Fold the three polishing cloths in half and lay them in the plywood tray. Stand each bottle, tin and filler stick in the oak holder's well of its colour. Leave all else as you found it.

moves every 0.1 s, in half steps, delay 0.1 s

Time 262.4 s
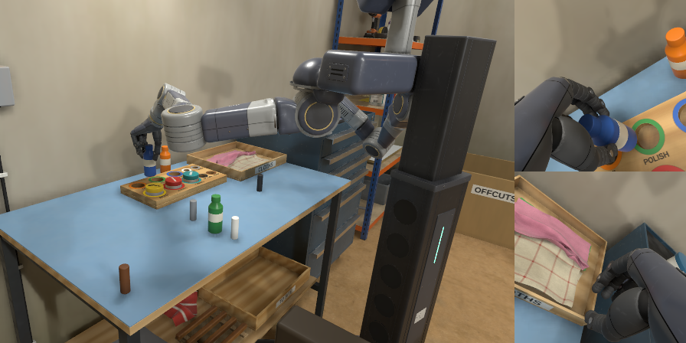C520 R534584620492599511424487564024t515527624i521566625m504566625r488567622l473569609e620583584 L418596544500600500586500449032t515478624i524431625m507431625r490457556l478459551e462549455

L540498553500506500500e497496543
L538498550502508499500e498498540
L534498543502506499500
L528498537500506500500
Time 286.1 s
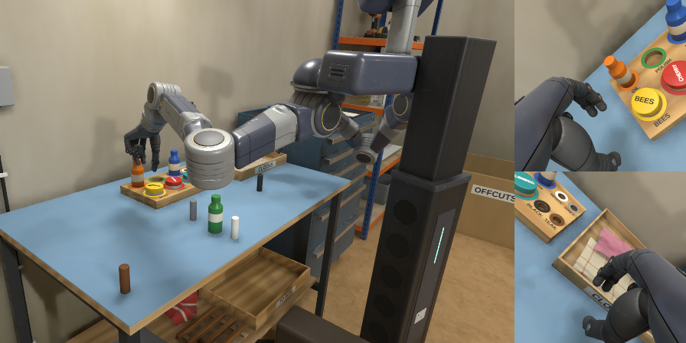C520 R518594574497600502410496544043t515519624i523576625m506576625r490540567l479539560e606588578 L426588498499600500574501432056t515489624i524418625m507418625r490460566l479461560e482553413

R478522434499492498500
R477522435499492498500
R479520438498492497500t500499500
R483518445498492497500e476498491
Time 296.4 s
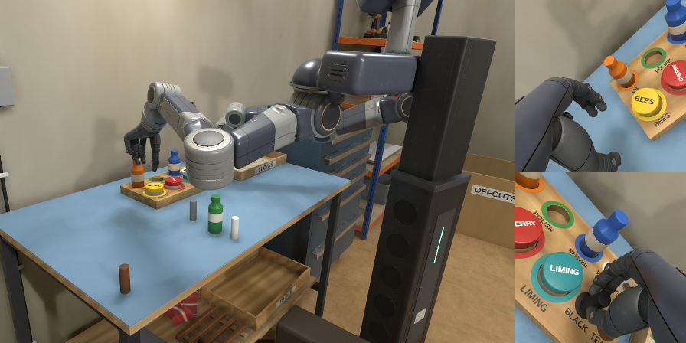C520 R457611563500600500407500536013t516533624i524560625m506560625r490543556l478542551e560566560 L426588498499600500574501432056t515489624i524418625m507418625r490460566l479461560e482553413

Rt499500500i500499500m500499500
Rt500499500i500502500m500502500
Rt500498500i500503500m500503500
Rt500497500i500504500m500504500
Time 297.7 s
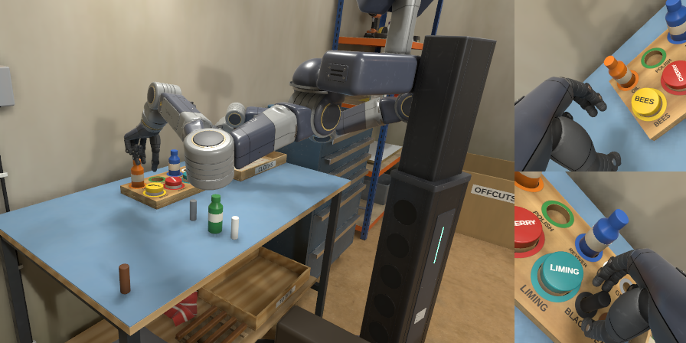C520 R457612563500600500407500536043t515518625i524575625m506575625r490540565l479539559e560566560 L426588498499600500574501432056t515489624i524418625m507418625r490460566l479461560e482553413

Rl500500501
Rr500500501
R502494499
R502490499
R503482498
R504470500
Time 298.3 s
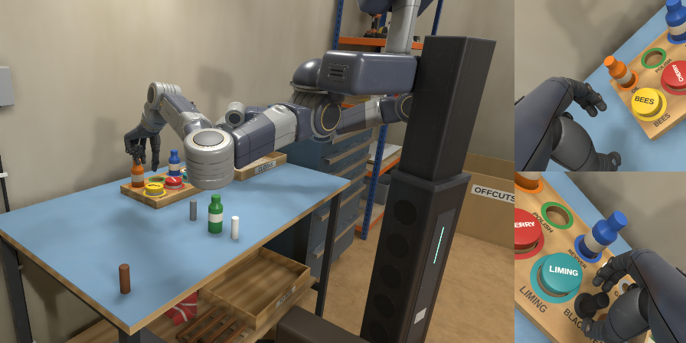C520 R457610563500600500407500536043t515518625i524575625m506575625r490540566l479539560e560565560 L426588498499600500574501432056t515489624i524418625m507418625r490460566l479461560e482553413

R504462500
R504460500
R511462499
R526470497
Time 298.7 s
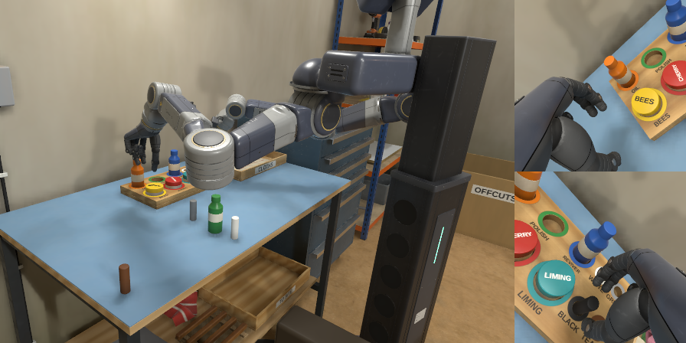C520 R457602563500600500407500536043t515518625i524575625m506575625r490540566l479539560e560563561 L426588498499600500574501432056t515489624i524418625m507418625r490460566l479461560e482553413

R543478494498502501500
R558484492
R568486491500502500500
R574488488e543528531
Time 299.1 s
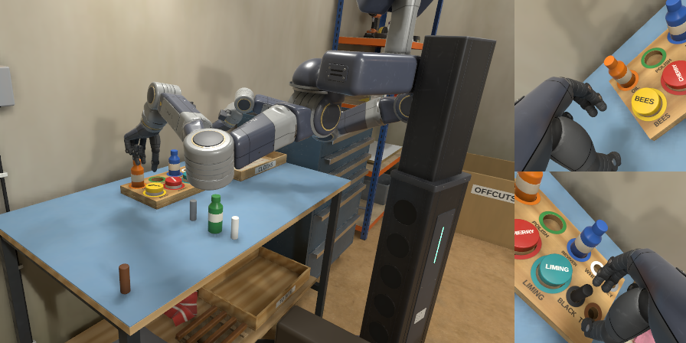C520 R467598561499600500407499537043t515518625i524575625m506575625r490540566l479539560e568569568 L426588498499600500574501432056t515489624i524418625m507418625r490460566l479461560e482553413

R572488489500502500500
R567488489499504498500
R560490491
R549492493
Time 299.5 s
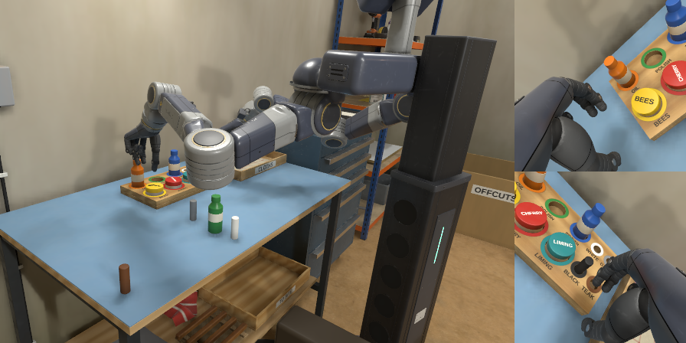C520 R482595559499600500408499539043t515518625i524575625m506575625r490540566l479539560e577575573 L426588498499600500574501432056t515489624i524418625m507418625r490460566l479461560e482553413

R536494495
R523496496500502500500
R514498497
hold
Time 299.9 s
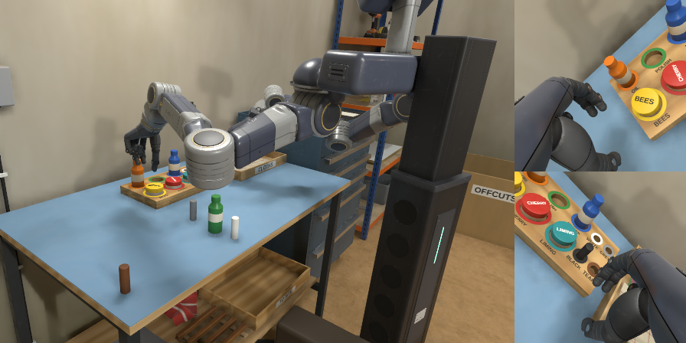C520 R489594558499600500408499540043t515518625i524575625m506575625r490540566l479539560e580577574 L426588498499600500574501432056t515489624i524418625m507418625r490460566l479461560e482553413

R503498501
hold
hold
B500500503
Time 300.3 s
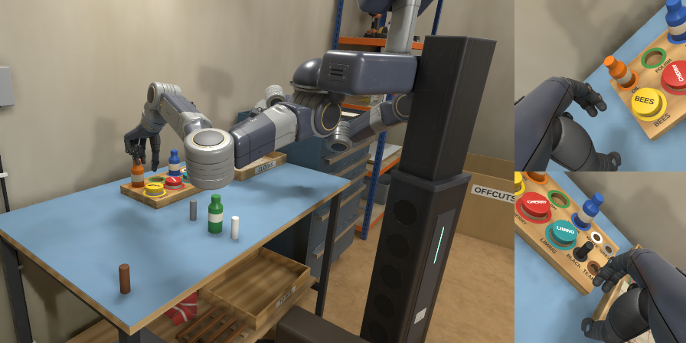C520 R489594558499600500408500540043t515518625i524575625m506575625r490540566l479539560e580577574 L426588498499600500574501432056t515489624i524418625m507418625r490460566l479461560e482553413

B500500513
B500499527
B499499540
B499499551
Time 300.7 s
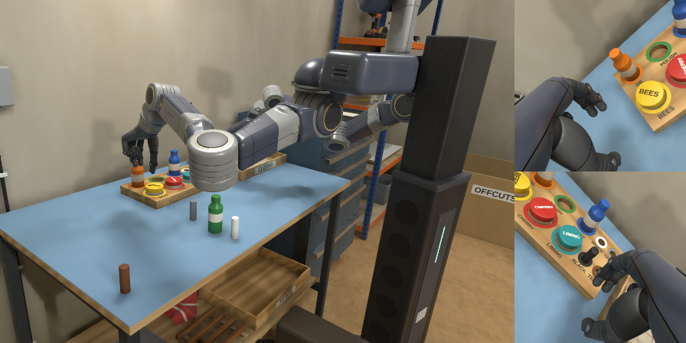C520 R485594552500600500406500535043t515518625i524575625m506575625r490540566l479539560e573577573 L425588489499600500577500437056t515489624i524418625m507418625r490460566l479461560e487553405

L503498498 B499498560
B499498567
B499498571
B499498572
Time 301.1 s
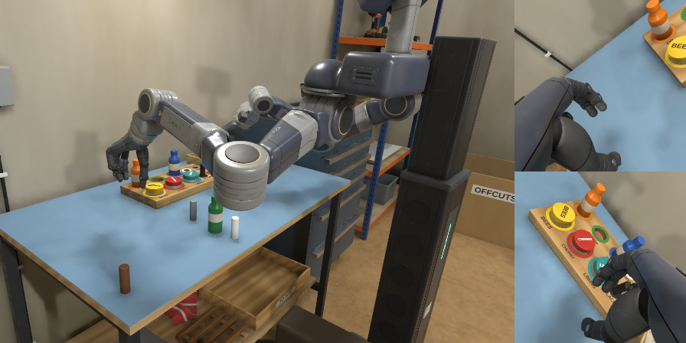C520 R473594531500600500401500516043t515518625i524575625m506575625r490540566l479539560e555577567 L427588457499600500588501452056t515489624i524418625m507418625r490460566l479461560e505553386

B499498571
B500498567
B500499560
B499499550
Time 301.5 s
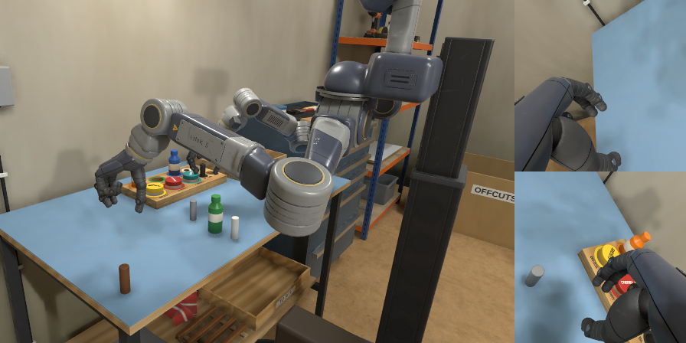C520 R465594505500600500400500495043t515518625i524575625m506575625r490540566l479539560e538577559 L436588423499600500596501472056t515489624i524418625m507418625r490460566l479461560e526553370

B499499539
B500499526
R504498502500500500500 B500500513
hold
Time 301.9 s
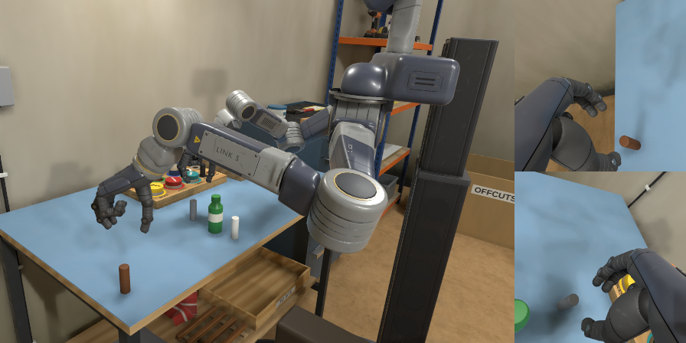C520 R464594491500600500401500484043t515518625i524575625m506575625r490540566l479539560e531577554 L443588407499600500598501483056t515489624i524418625m507418625r490460566l479461560e536553365

hold
hold
hold
R503502501t500502500i500499500
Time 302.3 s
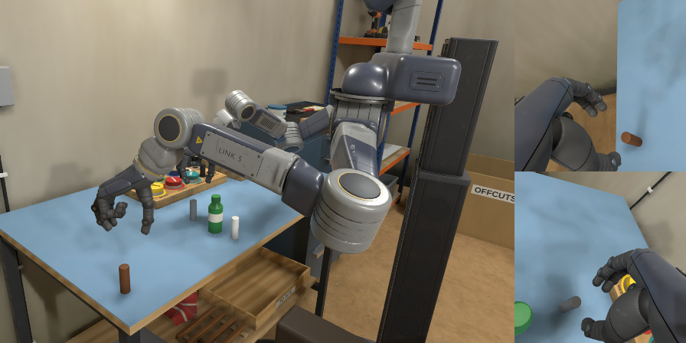C520 R463594491500600500401500484043t515518625i524575625m506575625r490540566l479539560e531577554 L443588407499600500599501483056t515489624i524418625m507418625r490460566l479461560e536553365

R500508500t500506499i500497499m500497499r500500499l500500499
R497516499t500503500i500497500m500497500r500500501l501500500
R497524495t500503500m500498500r500501500
R497528495t499500500r500500501
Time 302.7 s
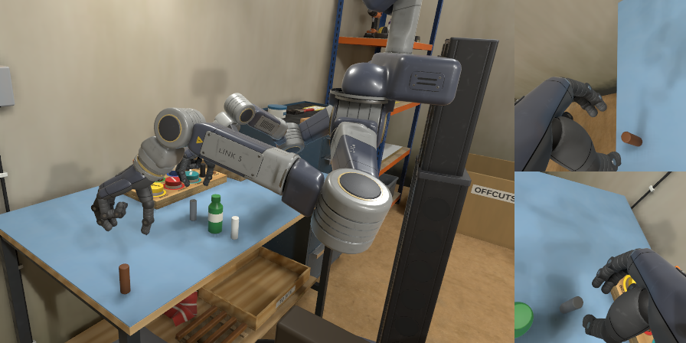C520 R463598491500600500401500484036t515522624i524572625m506573625r490540566l479539560e532578553 L443588407499600500599501483056t515489624i524418625m507418625r490460566l479461560e536553365

R495528496
R496528498t500499500
R498528497
R499526498
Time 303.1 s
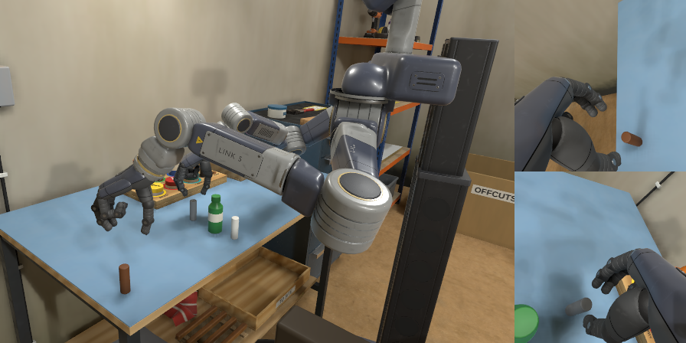C520 R461605489500600500401500484036t515522624i524572625m506573625r490540566l479539560e533580552 L443588407499600500599501483056t515489624i524418625m507418625r490460566l479461560e536553365

R500524500
R503524501
R504524502
R502522503
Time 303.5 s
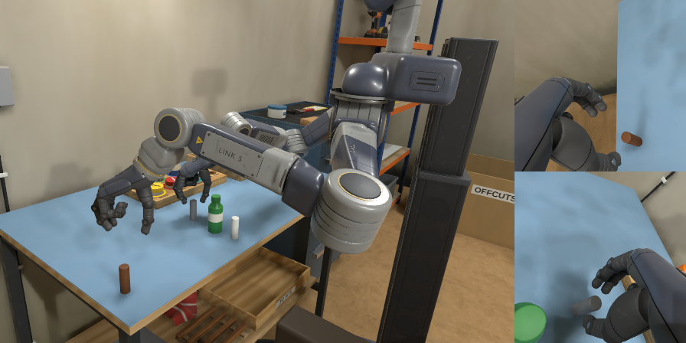C520 R461610489500600500401500484036t515522624i524572625m506573625r490540566l479539560e535583552 L443588407499600500599501483056t515489624i524418625m507418625r490460566l479461560e536553365

R501520502
R503516501
R503510501
hold
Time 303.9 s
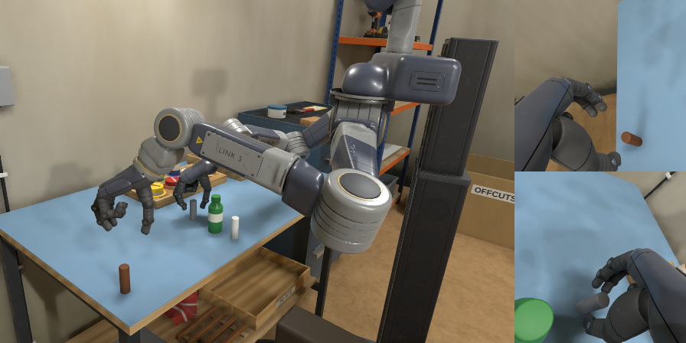C520 R461614489500600500401500484036t515522624i524572625m506573625r490540566l479539560e537585552 L443588407499600500599501483056t515489624i524418625m507418625r490460566l479461560e536553365

R503500501
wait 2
Rt500504500i500496500m500496500
Rt500505500i500495500m500495500
Ri500495500m500495500
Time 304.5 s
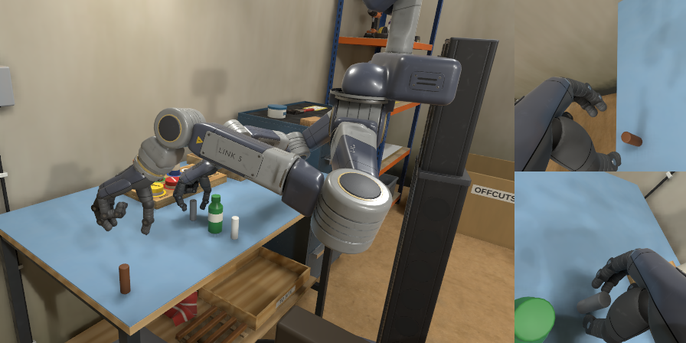C520 R461614489500600500401500484032t515523624i524570625m506571625r490540566l479539560e537585552 L443588407499600500599501483056t515489624i524418625m507418625r490460566l479461560e536553365

Rt500504500i500495500m500495500
Rt500504500i500495500m500495500
Rt500504500i500495500m500495500
Rt500504500i500495500m500495500
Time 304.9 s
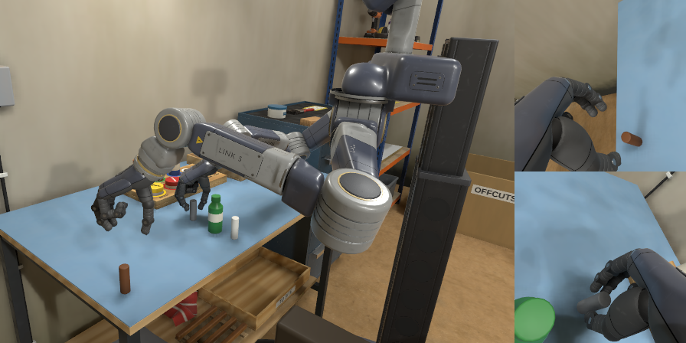C520 R461614489500600500401500484020t515529624i524564626m506564625r490540566l479539560e537585552 L443588407499600500599501483056t515489624i524418625m507418625r490460566l479461560e536553365

Rt500504500i500495500m500495500
Rt500504500i500494500m500495500
Rt500501500i500499500m500499500
Rt500506498i499498499m500498499r500500499l500500499
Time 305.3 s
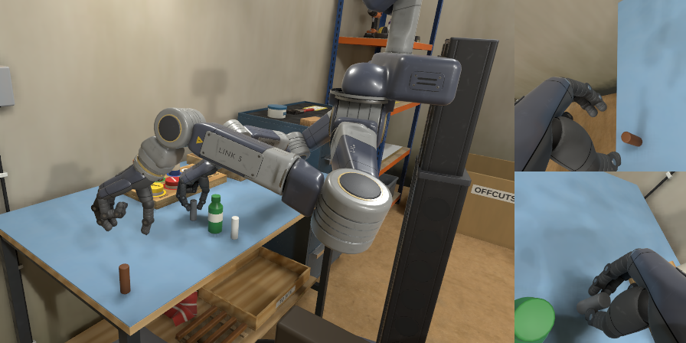C520 R461614489500600500401500484014t515530625i524559626m506560626r490540566l479539560e537585552 L443588407499600500599501483056t515489624i524418625m507418625r490460566l479461560e536553365

Rt501511497i499496498m500496498r500500497l500500497
Rt501513496i499495498m500495497
Rt501511497r500500497l501500497
Rt500508498m500495498r500500497l501500497
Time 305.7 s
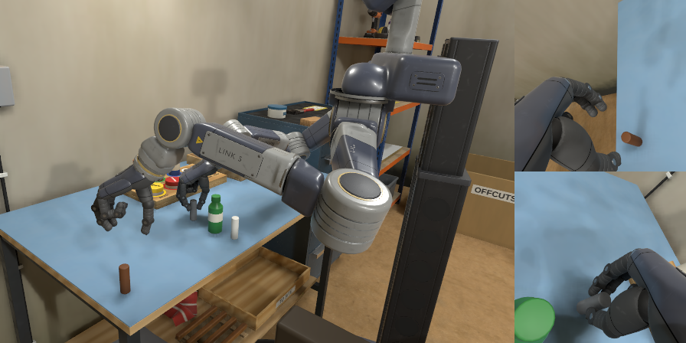C520 R461614489500600500401500484013t516532624i524559625m506560625r490540564l479539557e537585552 L443588407499600500599501483056t515489624i524418625m507418625r490460566l479461560e536553365

Rr500500497
Rr500500497l500500498
Rt500509498r500500497l500500498
hold
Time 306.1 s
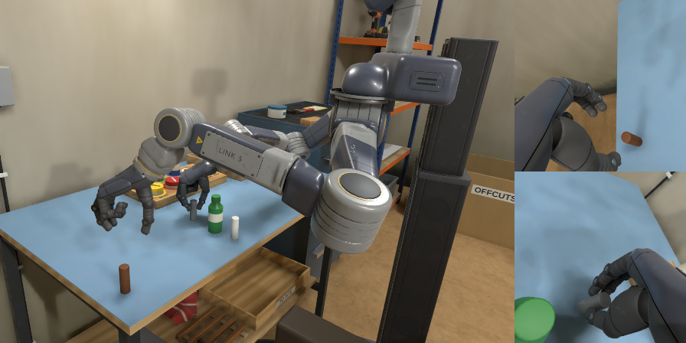C520 R461614489500600500401500484013t516532624i524559625m506560625r490540560l479539554e537585552 L443588407499600500599501483056t515489624i524418625m507418625r490460566l479461560e536553365

hold
Rr500501499l500501499
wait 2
R504494502r499501499l500501499
R502488503
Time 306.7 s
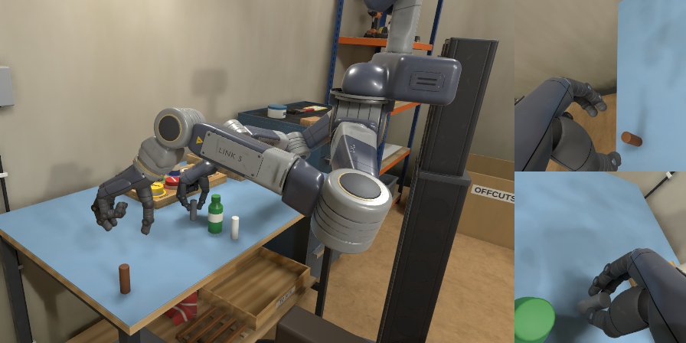C520 R461614489500600500401500484013t515532625i524559625m506560625r490541558l479540552e537585552 L443588407499600500599501483056t515489624i524418625m507418625r490460566l479461560e536553365

R502478503e489486504
R502470503r500502499l500501500
R501462506
R501458506
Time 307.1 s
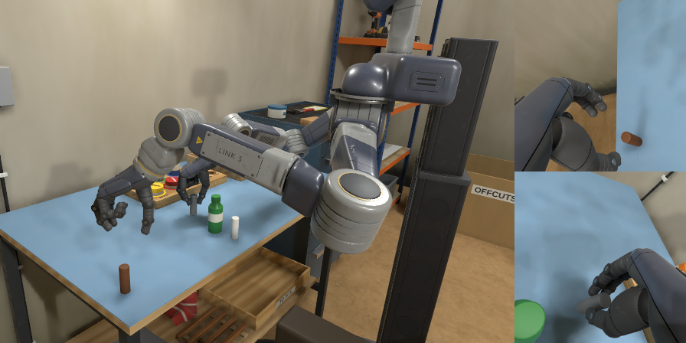C520 R461608490500600500401500484013t515532625i524559625m506560625r490542556l478542551e535582553 L443588407499600500599501483056t515489624i524418625m507418625r490460566l479461560e536553365

R500456509500502500500
R502460515
R499466531500504500500
R499476547502508499500
